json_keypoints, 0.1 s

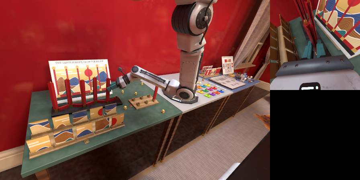R 720 160 138, 30 81 -51, 94 -35 0, 16. Base. Camera -22 456 570, 72 -51 -47, -52 -85 13
{"arm": {"points": [683.8, 62.8, 198.7, 702.6, 166.0, 137.7, 736.7, 153.4, 137.7]}, "base": [0.0, 0.0, 0.000]}

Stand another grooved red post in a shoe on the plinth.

{"arm": {"points": [683.8, 62.7, 198.6, 693.4, 169.2, 137.4, 745.8, 150.0, 137.5]}, "base": [0.1, -0.1, 0.000]}
